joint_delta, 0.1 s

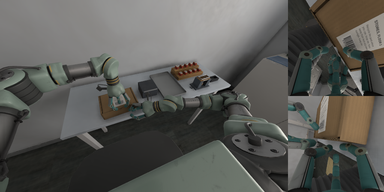R joints 48 57 -79 125 -136 22 10, 431 -74 36, 38 81 -44, -30 -34 -89, 23, tips 0 -19 147, 19 8 147, -17 9 147. L joints 94 9 -98 86 -107 103 45, 461 -16 94, -19 -1 -98, 98 5 -19, 44, tips 0 30 147, 26 -15 147, -26 -15 147. Torso joints 314. Base. Head -20 48. Camera 100 -29 547, 62 -23 -75, -35 -94 0

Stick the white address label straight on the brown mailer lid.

R603580382517625408444499t500500500i498501500m501500500 L543536511554502516507499t500500500i500500500m499500500 B500500500
